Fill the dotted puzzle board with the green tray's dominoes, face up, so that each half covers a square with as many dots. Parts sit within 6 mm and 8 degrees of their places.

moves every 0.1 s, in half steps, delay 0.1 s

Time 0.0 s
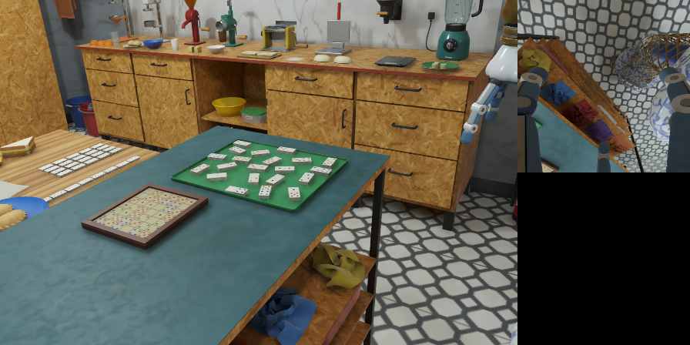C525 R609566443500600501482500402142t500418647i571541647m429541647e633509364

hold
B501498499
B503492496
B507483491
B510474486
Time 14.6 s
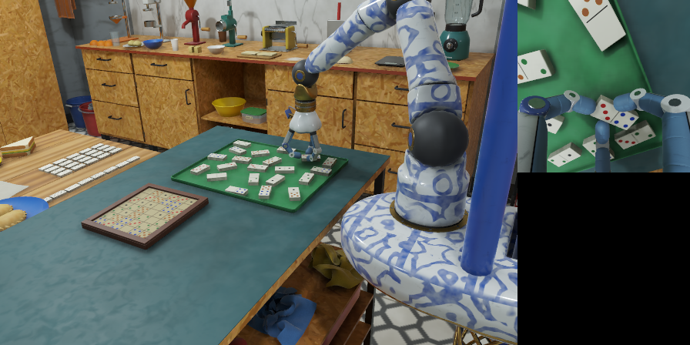C525 R531625558499600500600501499026t500481631i520510632m480510632e586516520

R441478460503462505500
R416484446503448505500
R401484435505438506500
R394486431505434506500
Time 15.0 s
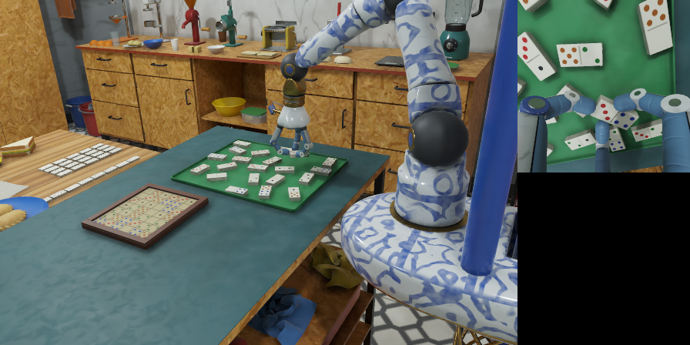C525 R519620550496600501597503524026t500481631i520510632m480510632e583515519

R393488428506432506500
R393490428506432506500
R391494428508432507500
R392496430508432507500
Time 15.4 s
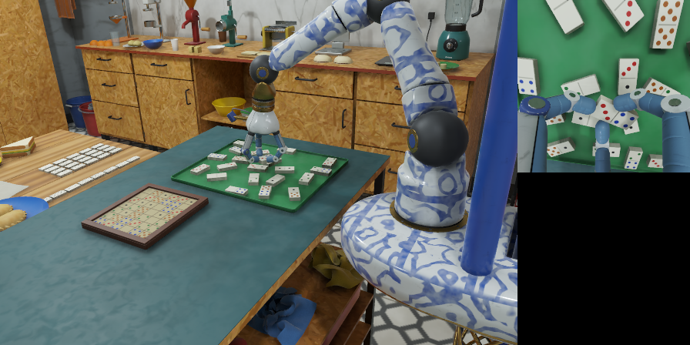C525 R496617535492600503573504568026t500481631i520510632m480510632e572518520

R392494430508434507500
R391494428510434507500
R393496428513432506500
R393496428513432504500
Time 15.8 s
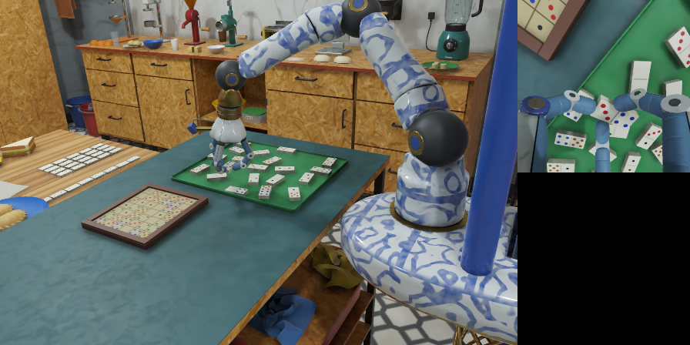C525 R469616518486599504525500597026t500481631i520510632m480510632e553527520

R391494428513434504500
R391494428515434507500
R396496432515436505500e421566477
R424498449511452504500e440590504
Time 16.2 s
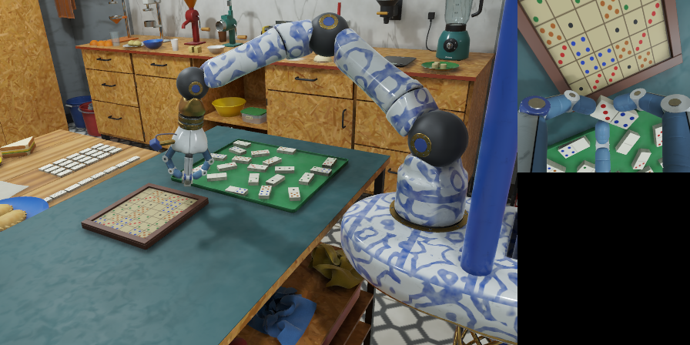C525 R446615502481598506476489596026t500481631i520510632m480510632e534538514

R453502462508468502500e457628529
R475498486505484506500e472648537
R488498505e485600522
Re499540510
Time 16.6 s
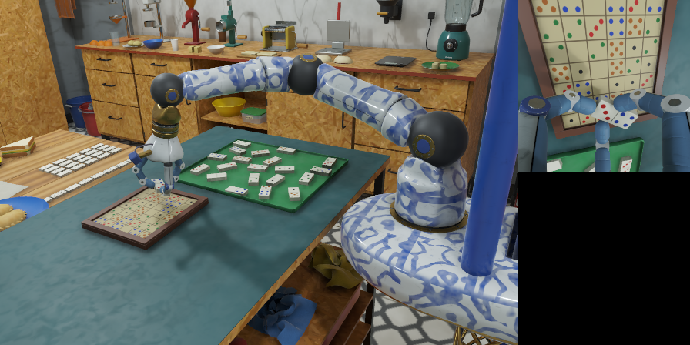C525 R437615495478597506456485588026t500481631i520510632m480510632e528559518

R501498503
hold
hold
hold
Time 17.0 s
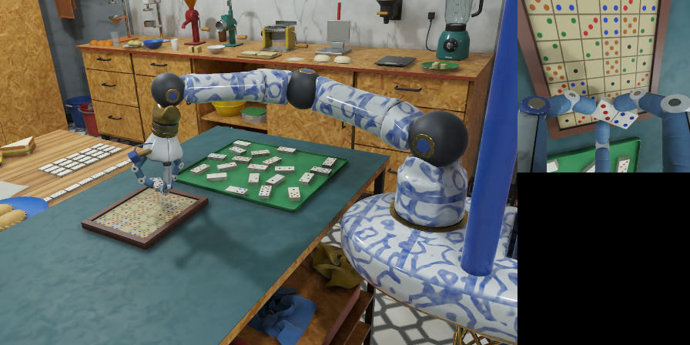C525 R437615496477597507457484589026t500481631i520510632m480510632e527564519

R506498500
R514494496500498500500e509478505
R533484489500496500500e527456515
R554476481502492501500e543438522
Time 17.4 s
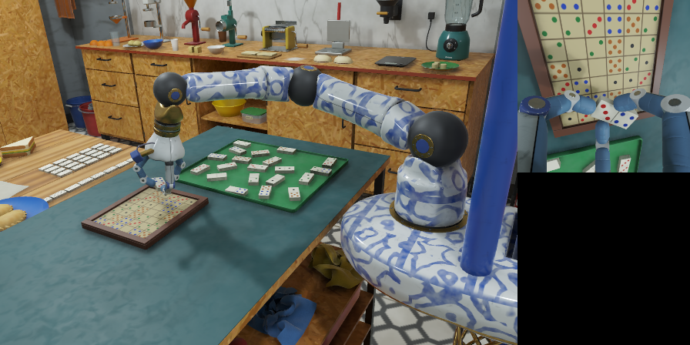C525 R439614495477597507456484588026t500481631i520510632m480510632e529562520

R577468476502490501500e559424525
R591464470500488500500e567434527
R598462468500488500500
R599460466501488498500
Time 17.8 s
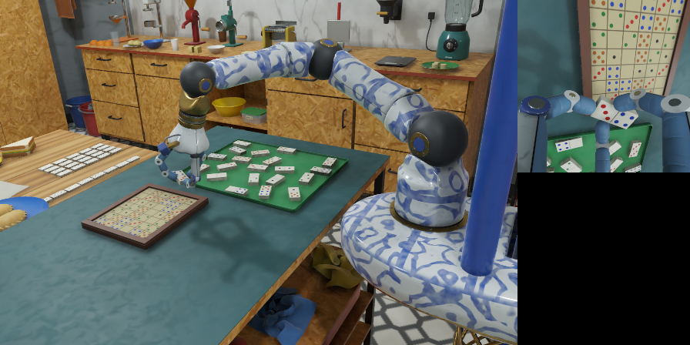C525 R455608490475597506450482584026t500481631i520510632m480510632e540548525

R599460466501488498500
R599460464501486498500e565470519
R601460467500486500500e564476516
R599458466502488501500e563476513
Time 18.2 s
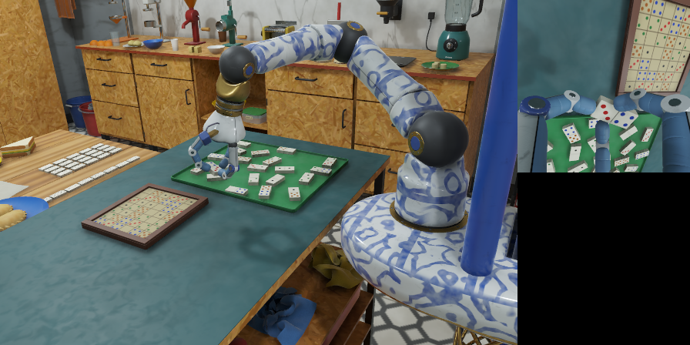C525 R479598482473596505441480578026t500481631i520510632m480510632e559538531

R599458466503488499500e560478510
R594462469501488498500e556482507
R580468473501488498500e548488507
R564474478501490498500e535492503
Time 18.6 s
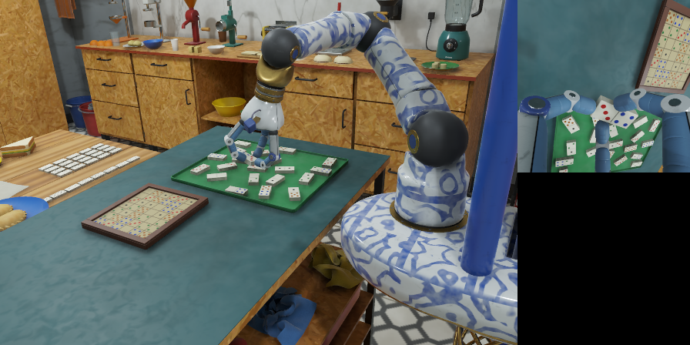C525 R499590475472596504435478573026t500481631i520510632m480510632e571534533

R540484485e520496502
R519490493e508498500
R507496498
hold
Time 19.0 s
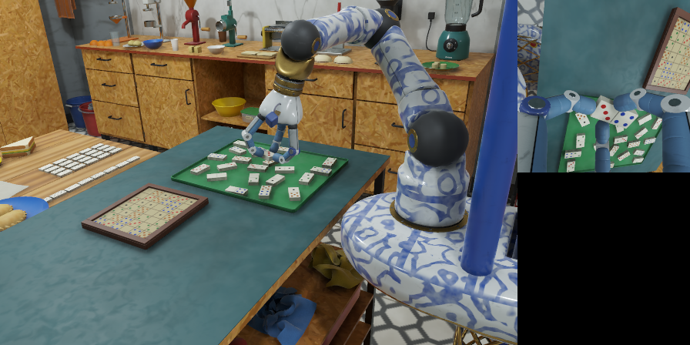C525 R504588473473596504433478571026t500481631i520510632m480510632e574533533

hold
hold
Re514478488
Re541438463
Re557412440
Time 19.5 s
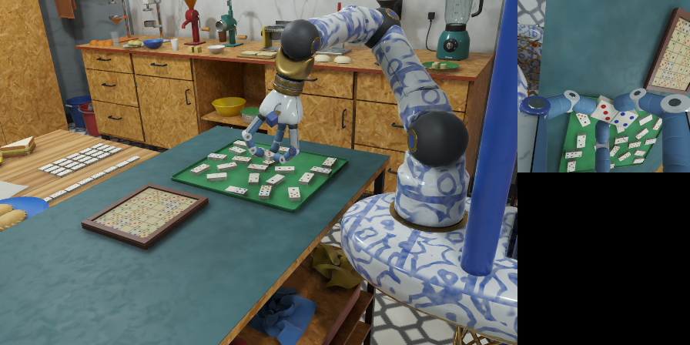C525 R504588473473596504433479571026t500481631i520510632m480510632e575532532

Re559408426
Re553416418
Re547426412
Re539436410
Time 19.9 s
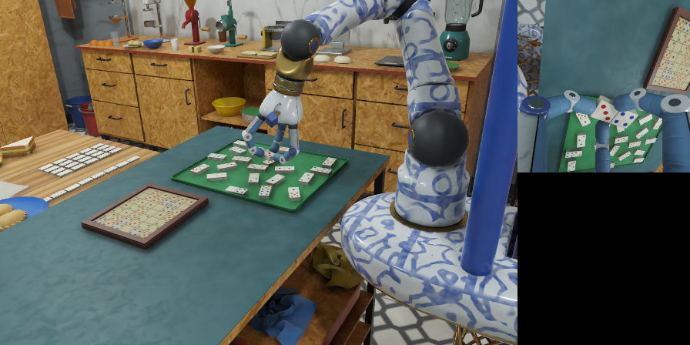C525 R504588473473596504433478571026t500481631i520510632m480510632e587513517

Re531446409
Re524454411
Re518462416
Re513470420
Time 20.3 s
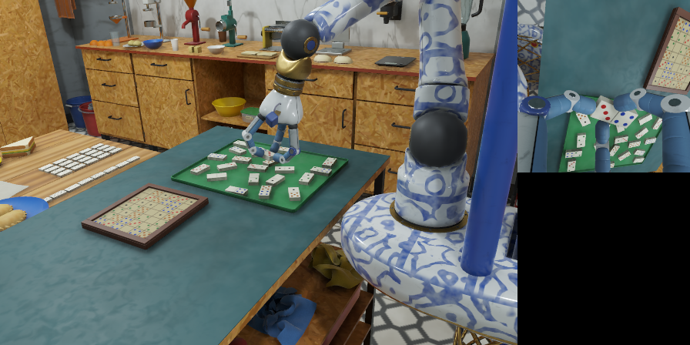C525 R504588473473596504433478571026t500481631i520510632m480510632e594499493

Re508476427
Re505482432
Re502486440
Re502490448
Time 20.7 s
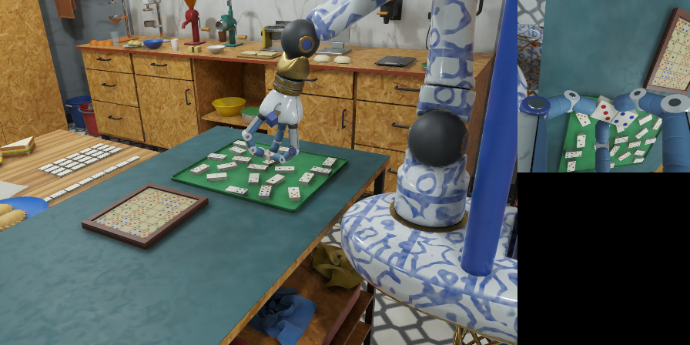C525 R504588473473596504433478571026t500481631i520510632m480510632e595495481

Re499492456
Re500494460
Re499496464
R500500500e498498466
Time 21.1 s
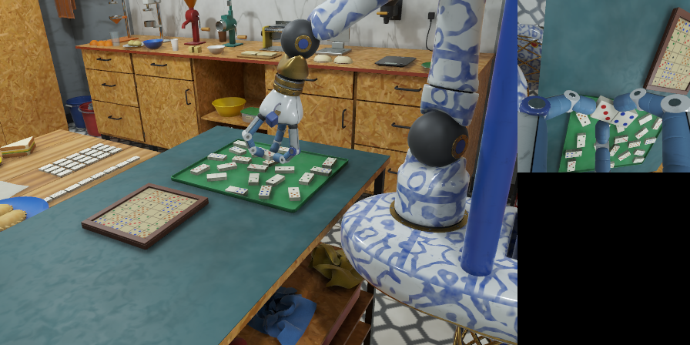C525 R504588473473596504433478571026t500481631i520510632m480510632e595494471

Re498498468
Re498498472
hold
hold
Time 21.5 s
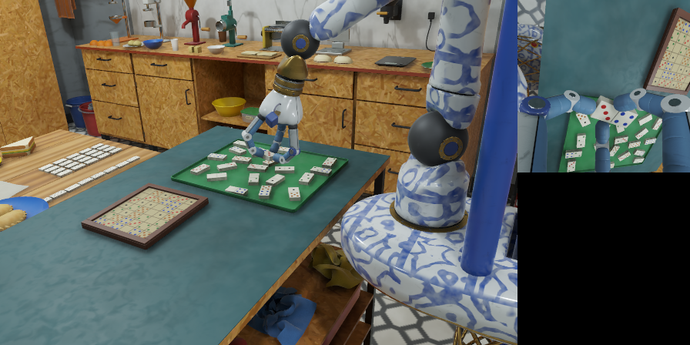C525 R504588473473596504433478571026t500481631i520510632m480510632e595493465

hold
R496500501
R485504502500498500500
R460514502500496500500
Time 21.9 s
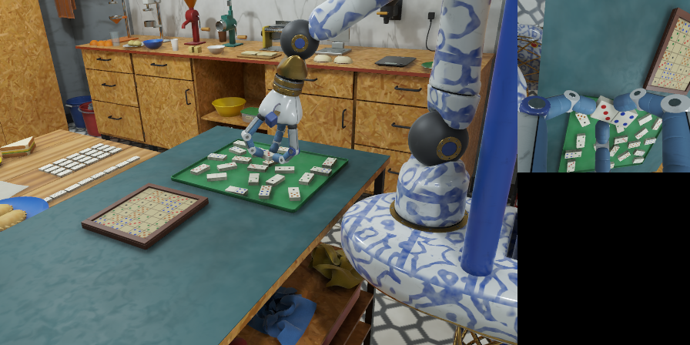C525 R503588473473596504433478571026t500481631i520510632m480510632e594493464

R434522504497494501500
R410528505497492501500
R393534508499492502500
R382538509499492502500
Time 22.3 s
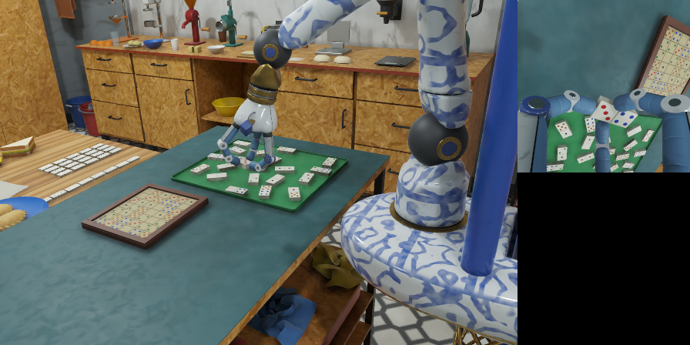C525 R488593474473596502430479568026t500481631i520510632m480510632e579493463

R380540508499490504500
R380538508499490504500
R380538508499490504500
R381538506499490504500
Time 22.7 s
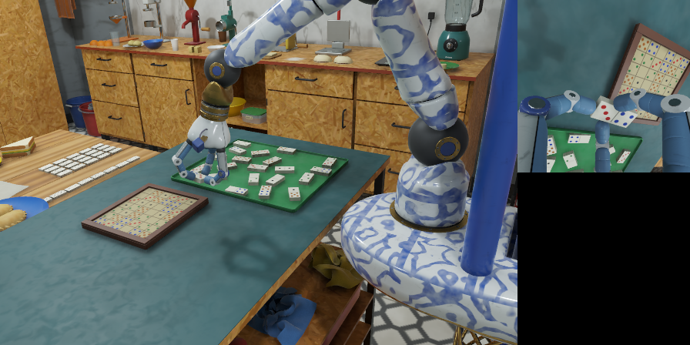C525 R462602475473596499425479563026t500481631i520510632m480510632e553501463

R380538508499490504500
R381538506499490504500
R380538508498492506500
R382538509498492506500
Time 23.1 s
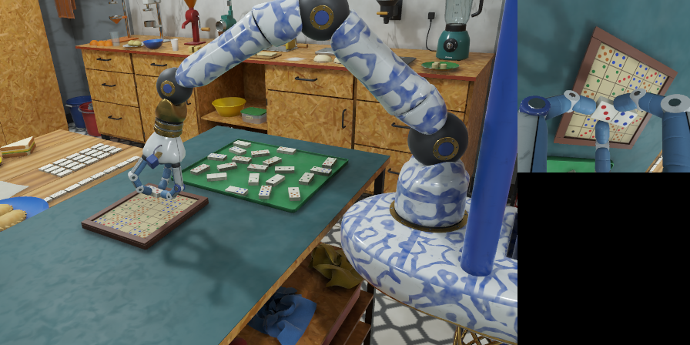C525 R437610476472596496421480558026t500481631i520510632m480510632e531516466

R386536508498490506500
R400532506499492504500
R420524506499494504500
R451514503
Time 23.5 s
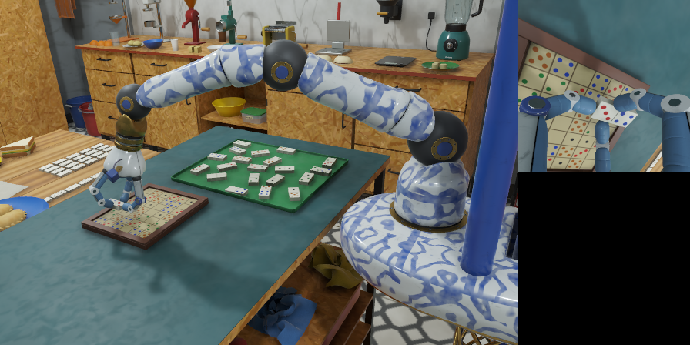C525 R415618477472596493418479553026t500481631i520510632m480510632e513539470

R476506503501498504500
hold
hold
hold
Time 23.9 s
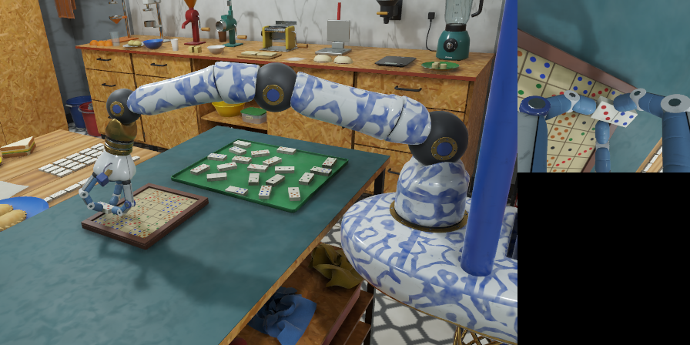C525 R410619478470595493417478552026t500481631i520510632m480510632e509550471

hold
R498498499
hold
hold
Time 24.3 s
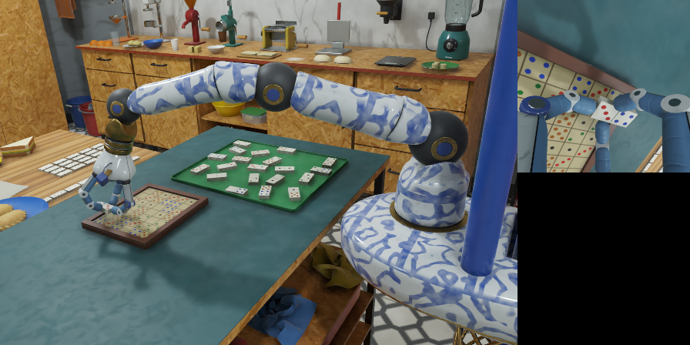C525 R410619478470595493418478552026t500481631i520510632m480510632e509550471

R500498500
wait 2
R500512494501500503500
R500524487505500506500
R499522489
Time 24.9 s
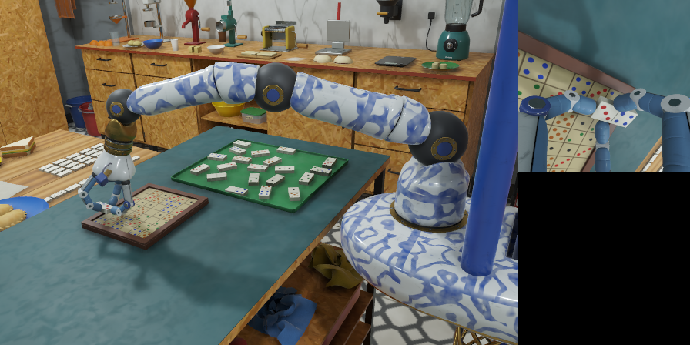C525 R410620477469595493418477552026t500481631i520510632m480510632e509550471

R501518496501502503500
R500514500
R500510500
Rt500498501i497500499m503500499
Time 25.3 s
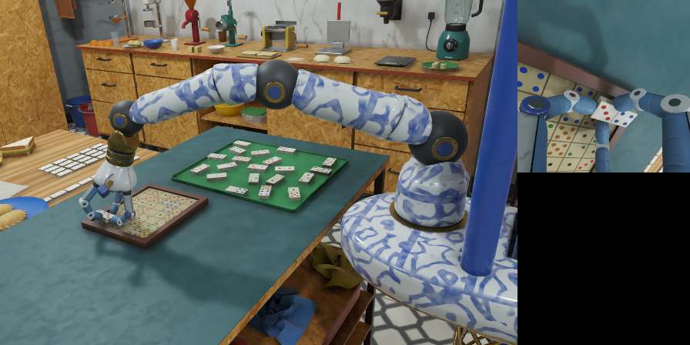C525 R409624476467594495419474552026t500481631i520510632m480510632e509549469

R500502500t500495501i500502500m500502500
Rt500493502i503504501m497504501
Rt500494501
hold
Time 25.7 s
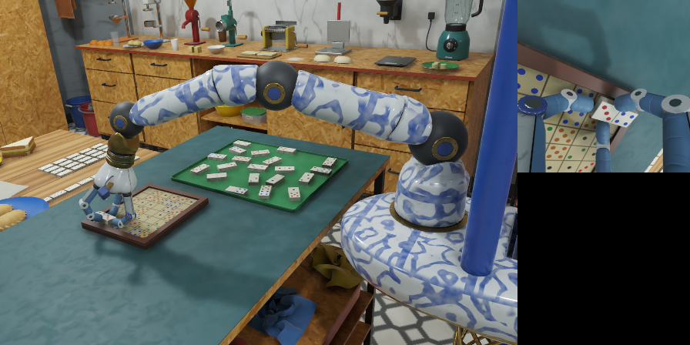C525 R409625476467594495419474552033t500475632i521512632m479512632e509549469

hold
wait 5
R502500501
hold
hold
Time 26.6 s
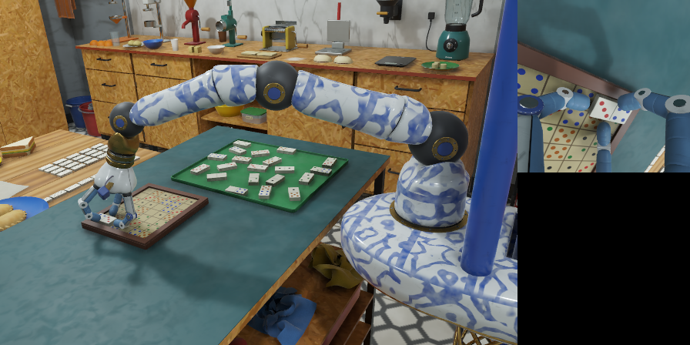C525 R409625476467594495419474552037t500473633i523514633m477513633e509549469

R500500500
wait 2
R497500503
R492498506
R492498506
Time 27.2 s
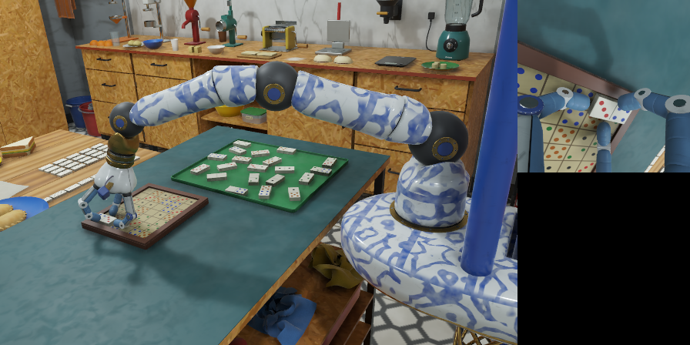C525 R409625476467594495419474552037t500473633i523514633m477513633e509549470

R495498503
R497494501
R499486502
R505472506
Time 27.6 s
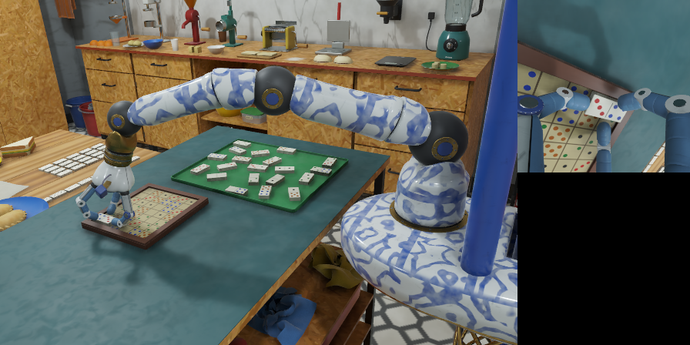C525 R408623477467594495419474552037t500473633i523514633m477513633e508551470

R512464516
R526470538501500498500
R543482564500500494500
R560488588500500494500
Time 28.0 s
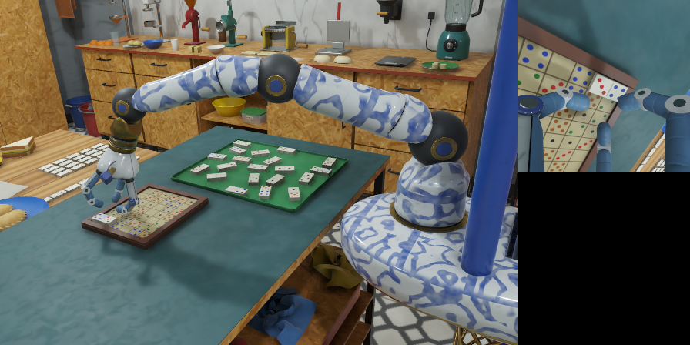C525 R412618483468595495418475552037t500473633i523514633m477513633e510546472

R572490604502502494500
R578492613502502492500
R577496614501502490500
R578500617501502490500
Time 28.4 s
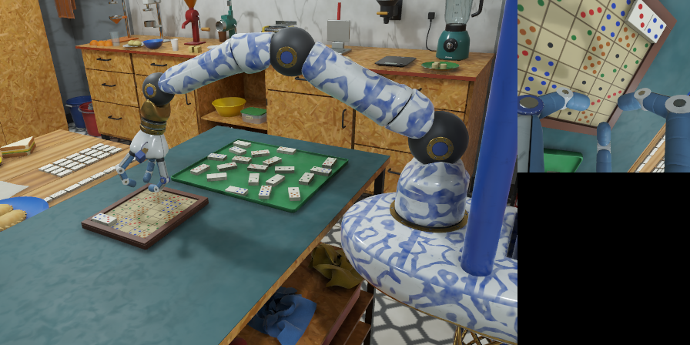C525 R427616505472596496418478553037t500473633i523514633m477513633e518535482

R579502615500502492500
R577502614502502492500
R577502614502500492500
R577502614502500492500
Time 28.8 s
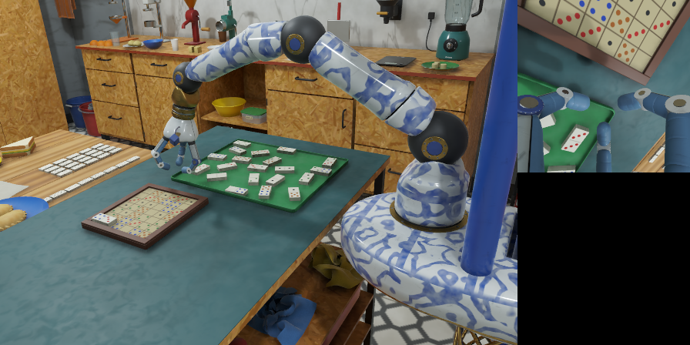C525 R443617530477597498417482553037t500473633i523514633m477513633e525531493

R579502615500502492500
R577502614500502492500
R577502614502502492500
R577504614502502492500
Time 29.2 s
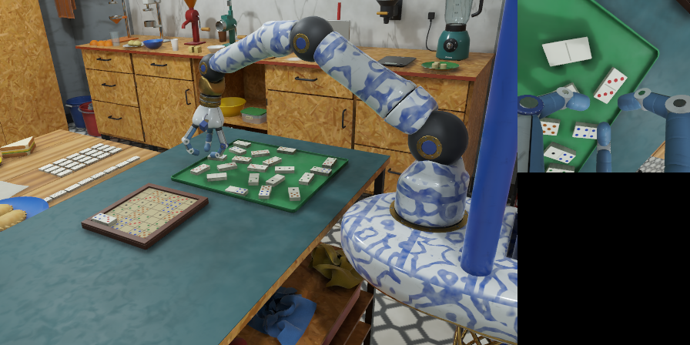C525 R460617555483598498417486554037t500473633i523514633m477513633e531533505

R577508614502502492500
R575512616502502492500
R574512611502502492500
R565514594502502492500
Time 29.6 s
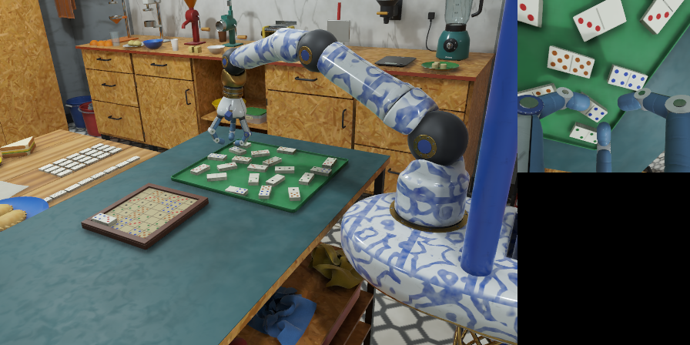C525 R476619580488599500417490555037t500473633i523514633m477513633e536542518

R550514574
R530514545
R514512521503500499500
R504506508
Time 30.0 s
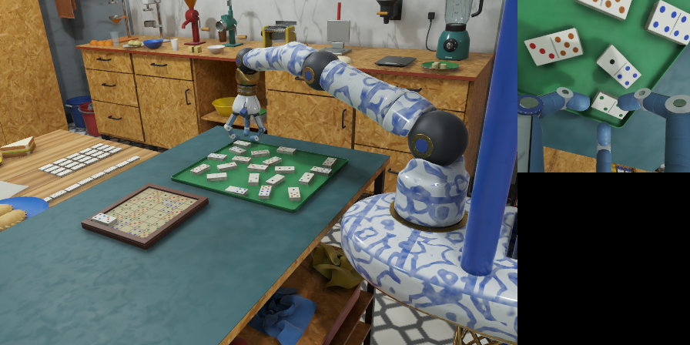C525 R486622594491600500417492555037t500473633i523514633m477513633e539555527

hold
hold
hold
R498510499
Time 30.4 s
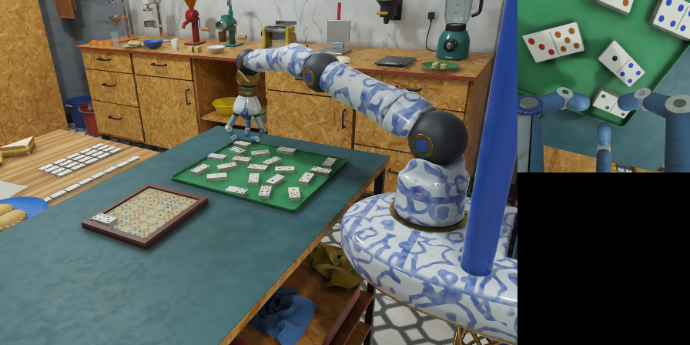C525 R486623594491600501417492555037t500473633i523514633m477513633e539557528

R498518499
R500522500
R500518500t500504500i497498500m503498500
R500512500t500507500i496497500m505497500
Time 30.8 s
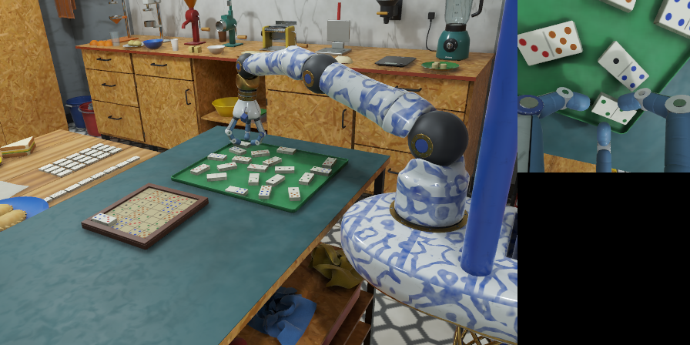C525 R486626594491600501417492555037t500473633i523514633m477513633e539557528

R500506500i496497500
R500502500t500500499i499499499m501499499
R500502500t500501498i496498497m504498497
Ri495498497
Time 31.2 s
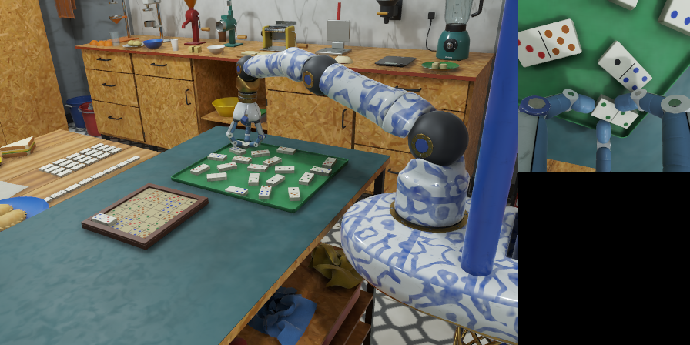C525 R486628595491600501417492555029t500478632i520511633m480511633e539558528

hold
Rt500501500
Rm505499498
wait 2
R500494500
R501488498
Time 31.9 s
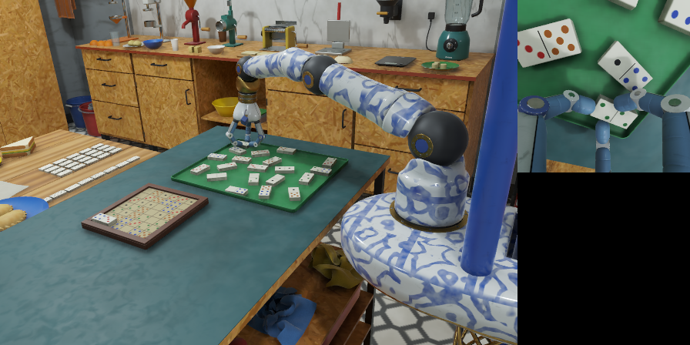C525 R486628595491600501417492555027t500480631i520510632m480510632e539558528

R498472493502496501500
R490460484502492501500
R472464462502482501500
R454474439503472503500
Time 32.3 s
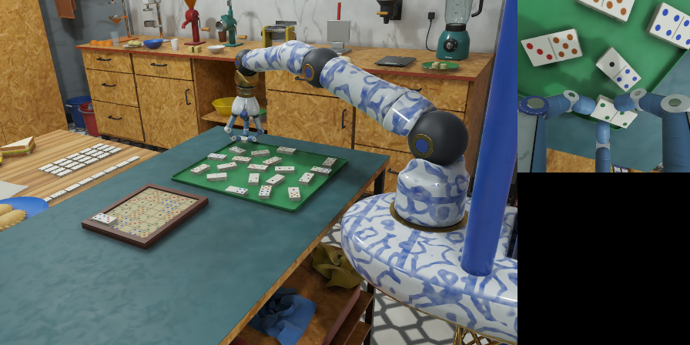C525 R483621591491600502414491549027t500480631i520510632m480510632e538551525

R435478414505462504500
R426480397507454504500
R418486388509448505500
R418490386509448505500
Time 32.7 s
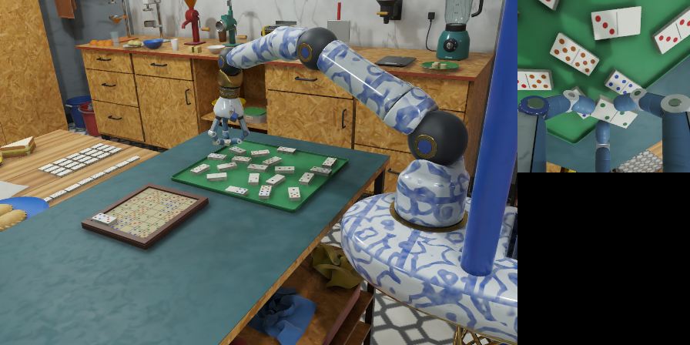C525 R470618573487599503404487523027t500480631i520510632m480510632e535540516

R416492386509448505500
R418494388509448505500
R418496388509448505500
R418494388511448504500
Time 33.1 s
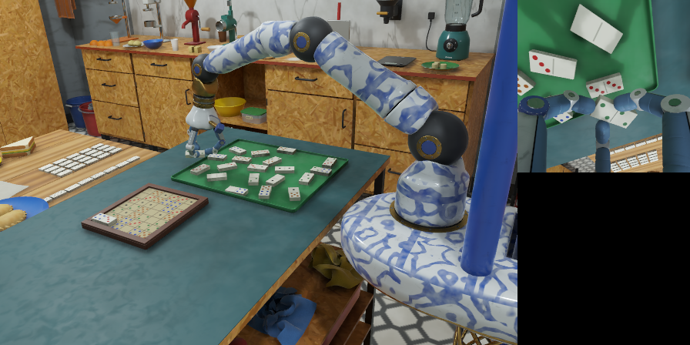C525 R452616548482598505403483484027t500480631i520510632m480510632e530533505

R416494388511448504500
R416494388511450504500
R418496388513450504500
R418498388513450504500
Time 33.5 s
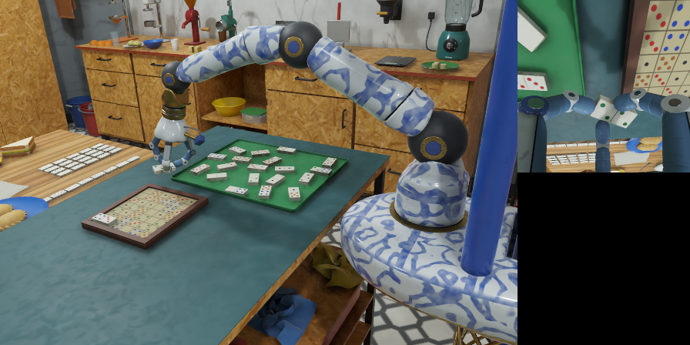C525 R434615524478597506416484447027t500480631i520510632m480510632e523534495

R418502388513450504500
R420508393513452504500
R432510409513458504500
R447512429510468503500
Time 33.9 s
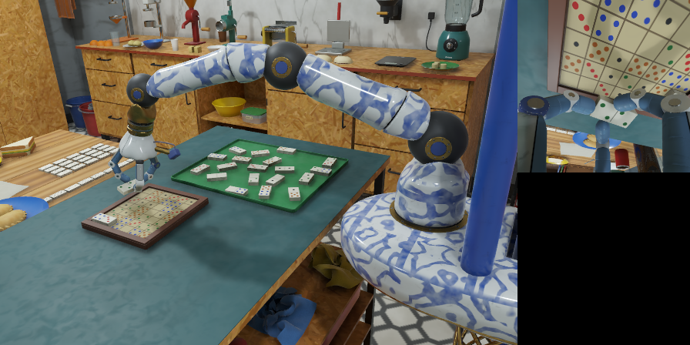C525 R416616499473596507444491418027t500480631i520510632m480510632e513545482

R468514456505480504500
R484516478503490503500
R494508492
R498502499
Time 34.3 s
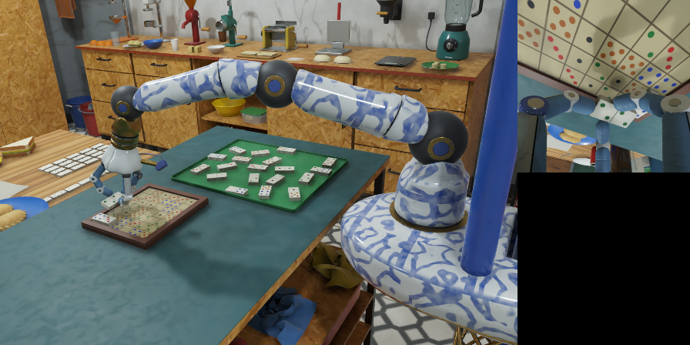C525 R411619492471595508453492412027t500480631i520510632m480510632e510550478

R499500502500500500500
hold
hold
hold
R500508500497500503500
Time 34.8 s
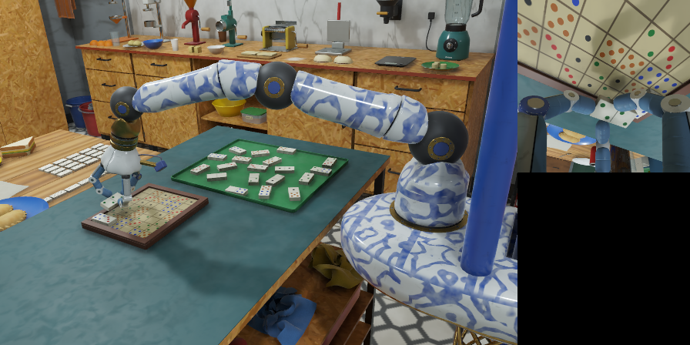C525 R411619492471595508453493412027t500480631i520510632m480510632e510551478

R500516500494498506500
R498518499
R498516499
R497516497
